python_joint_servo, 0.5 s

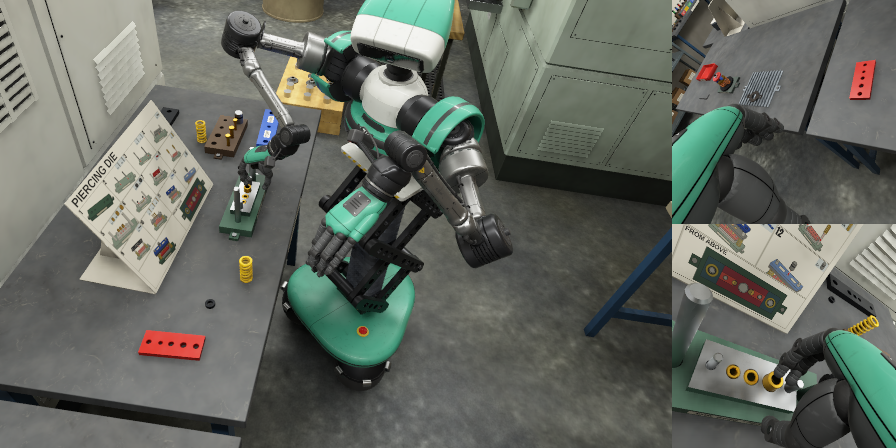R joints 116 33 -118 128 -104 100 -27, 378 -142 942, 0 -1 -100, 49 -87 1, 39, tips 15 19 124, 24 74 125, 6 74 125, -10 41 62, -22 40 56. L joints 71 59 -23 104 65 -105 25, 499 339 1189, 0 0 -100, -100 0 0, 96, tips 15 12 123, 21 -106 124, 4 -106 125, -13 -107 122, -28 -104 102. Torso joints 270. Base. Camera 930 758 1849, -50 -50 -70, -78 62 11
right.servo_j([2.021, 0.574, -2.065, 2.237, -1.808, 1.747, -0.469])
right.gripper.move(0.039)
right.move_thumb(0.015, 0.019, 0.124)
right.move_index(0.024, 0.074, 0.125)
right.move_middle(0.006, 0.074, 0.125)
right.move_ring(-0.010, 0.041, 0.062)
right.move_little(-0.022, 0.040, 0.056)
left.servo_j([1.232, 1.022, -0.394, 1.822, 1.135, -1.827, 0.437])
left.gripper.move(0.096)
left.move_thumb(0.015, 0.012, 0.123)
left.move_index(0.021, -0.106, 0.124)
left.move_middle(0.004, -0.106, 0.125)
left.move_ring(-0.013, -0.107, 0.122)
left.move_little(-0.028, -0.104, 0.102)
torso.move(0.270)
base.move(0.000, 0.000, 0.000)

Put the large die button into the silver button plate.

right.servo_j([2.006, 0.570, -2.076, 2.233, -1.825, 1.736, -0.461])
right.gripper.move(0.040)
right.move_thumb(0.015, 0.020, 0.124)
right.move_index(0.024, 0.074, 0.126)
right.move_ring(-0.010, 0.041, 0.066)
right.move_little(-0.021, 0.039, 0.059)
